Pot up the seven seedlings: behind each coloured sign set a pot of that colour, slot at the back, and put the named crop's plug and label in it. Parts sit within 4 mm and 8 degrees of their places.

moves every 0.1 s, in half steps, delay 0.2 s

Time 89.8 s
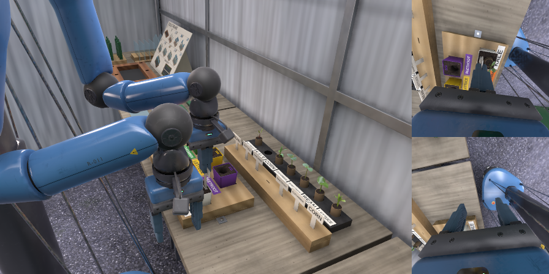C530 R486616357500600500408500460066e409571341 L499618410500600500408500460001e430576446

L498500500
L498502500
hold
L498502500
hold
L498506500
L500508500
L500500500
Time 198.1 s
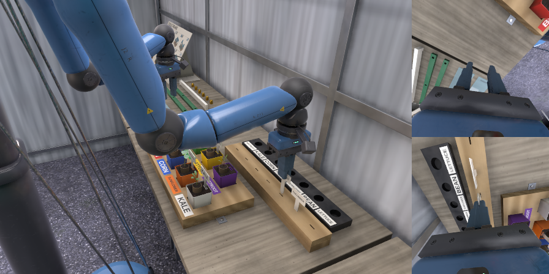C530 R551625412500600501408500460001e477574383 L463616528500600500427500432035e407576475

R491498505
R480492513
R463486521
R446480532
R431476540
R425472545
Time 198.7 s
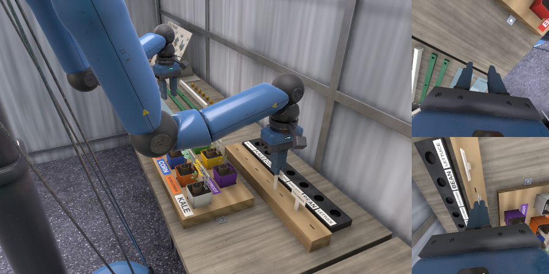C530 R544622417500600501408500460001e472575382 L464616528500600500427500432035e407576475

R422472547
R422472547
R431480540
R444490532
R465504521
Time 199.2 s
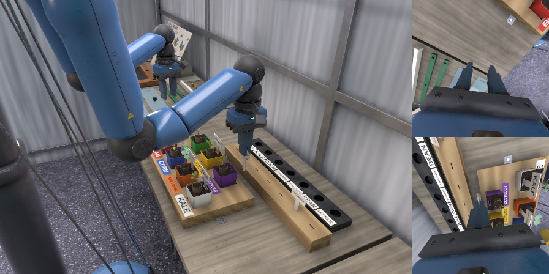C530 R523615429501600500408501460001e462577380 L463616528500600500427500432035e407576475

R483512510
R492510503
hold
hold
hold
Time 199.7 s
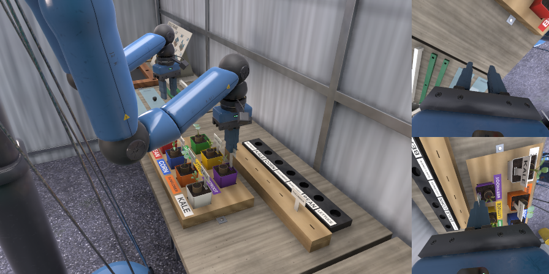C530 R517616432500600501408500460001e460577379 L464616528500600500427500432035e407576475

R500502502
R500506502
R500510502498498500500
R500512500
R500510500500500500500
R500510498
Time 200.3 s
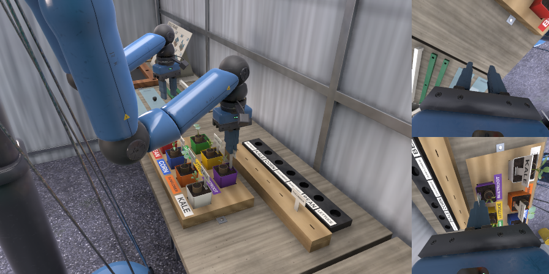C530 R518618432500600500409500459001e460577380 L463616528500600500427500432035e407576475

R500510498
R500510500
R500510500
R500510500
R500508500
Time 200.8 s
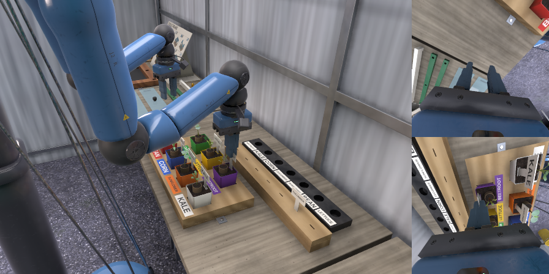C530 R518621432500600500408500460001e460577379 L463616528500600500427500432035e407576475

R500504500
hold
hold
R500500500500500500510
R500500500500500500508
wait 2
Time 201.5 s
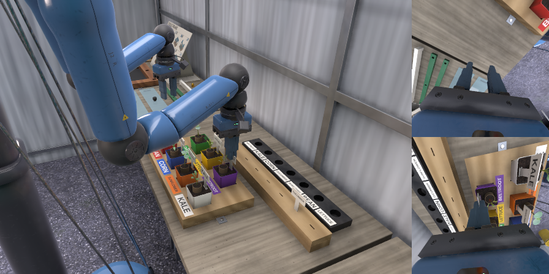C530 R518622432500600500409500460001e459577379 L463616528500600500427500432035e407576475

R500492500
R500480500
R507470493
R520466481
R539476464
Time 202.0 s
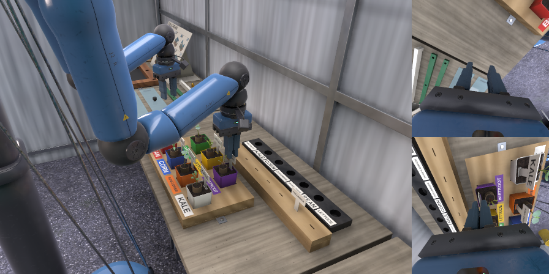C530 R518620432500600500409500460007e460577379 L463616528500600500427500432035e407576475

R561498447
R576512435
R579518430
R581520428
R581520428
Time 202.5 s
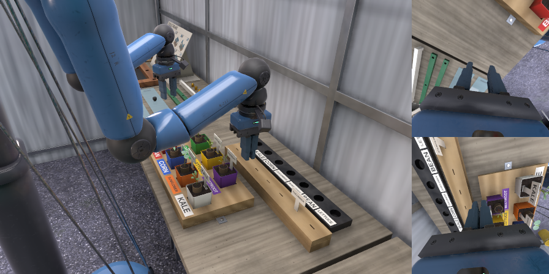C530 R533618419500600500409500460007e466576380 L463616528500600500427500432035e407576475

R577520433
R572518437
R558514450498502498500
R538510466
R520504481
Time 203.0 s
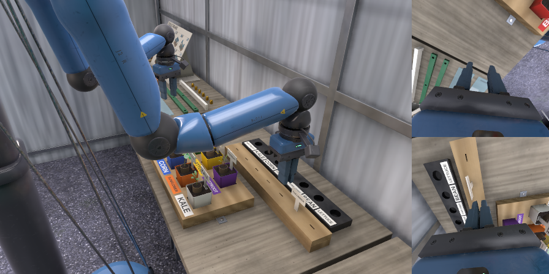C530 R554623401500600500408500460007e479573380 L463616528500600500427500432035e407576475

R507500493
R500498500500500500500
hold
hold
R500514500500500500506
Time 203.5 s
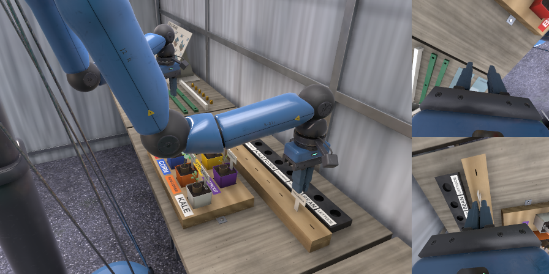C530 R558624398500600500408500460007e481573380 L463616528500600500427500432035e407576475

R500526502
R500532500
R500528500
R500516500
hold
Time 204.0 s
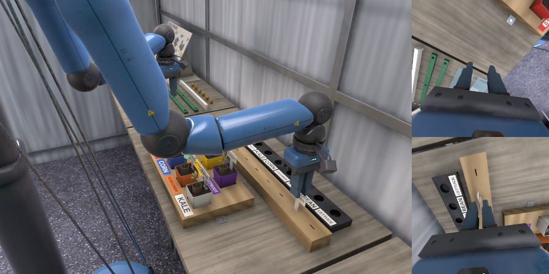C530 R558629398500600500408499460013e480573380 L464616528500600500427500432035e407576475

hold
hold
hold
R498500500500500500496
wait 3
R500500500500500500497
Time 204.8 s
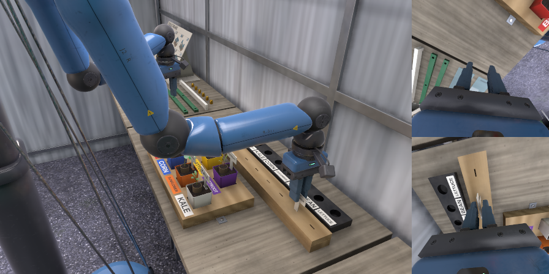C530 R558631398500600500408500460009e480573380 L463616528500600500427500432035e407576475

hold
R500500500500500500497
hold
hold
hold
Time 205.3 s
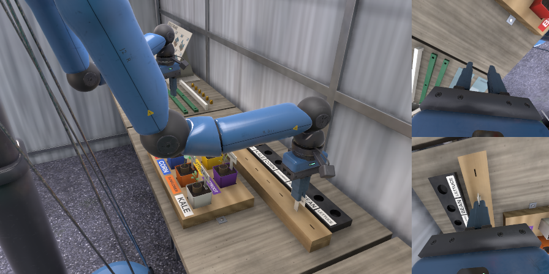C530 R558631398500600500408499460001e480573380 L463616528500600500427500432035e407576475

R500488500
R500466500
R500462500
R500480500
hold
hold
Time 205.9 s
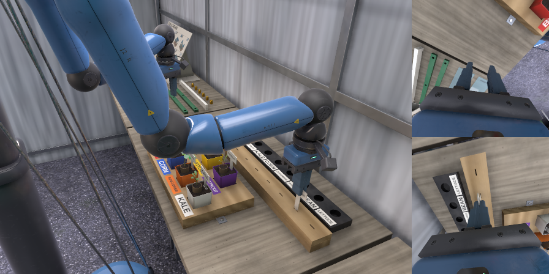C530 R558625398500600500408500460001e481573380 L463616528500600500427500432035e407576475

R491498509
R481496525
R466492547
R451486565
R440486579
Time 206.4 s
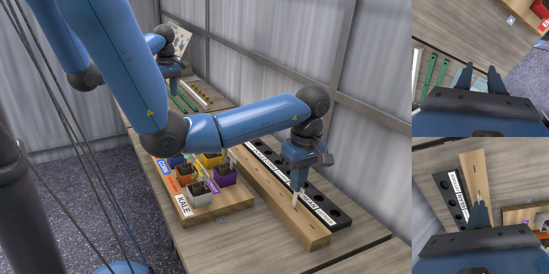C530 R555624402500600500408500460001e478574381 L464616528500600500427500432035e407576475

R437484586
R436484588
R436484588502500500500
R436484588
R436484590
